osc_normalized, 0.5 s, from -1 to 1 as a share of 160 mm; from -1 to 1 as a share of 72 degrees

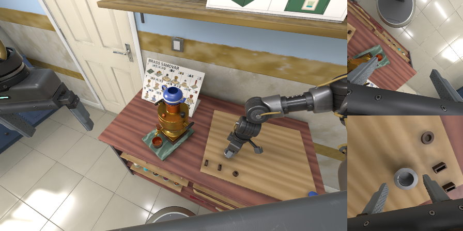R 403 -349 883, -1 0 -100, -68 73 0, 72. L 325 207 1301, 0 0 -100, 0 100 0, 110. Camera 127 -11 1539, 64 -9 -77, -13 -99 0

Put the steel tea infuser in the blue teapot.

[0.002, 0.006, -0.062, 0.000, 0.000, 0.000, -0.31, 0.000, 0.000, 0.000, 0.000, 0.000, 0.000, -1.00]
